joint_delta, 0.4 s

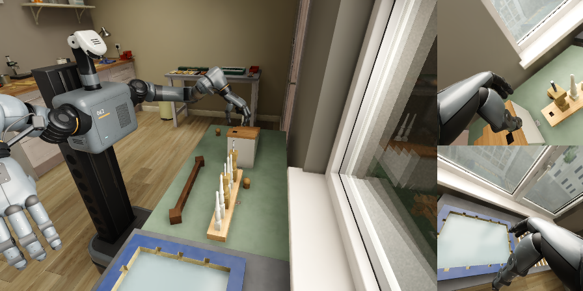R joints 43 134 -41 111 108 -55 34, 471 -546 383, 0 0 -100, 91 -42 0, 96, tips 17 -13 122, 29 106 123, 6 107 125, -18 107 121. L joints 51 58 -31 112 52 -92 51, 626 218 289, 0 0 -100, -100 -6 0, 54, tips 17 -11 123, 27 -82 124, 6 -82 125, -13 -40 67. Torso joints 574. Base. Camera 872 -682 703, -30 81 -50, 94 34 -2

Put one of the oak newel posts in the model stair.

R500500500500501499500500t500500500i500500500m500500500r500500500 L587380407442440465578501t500500500i500501500m500499500r500500500 B500500500
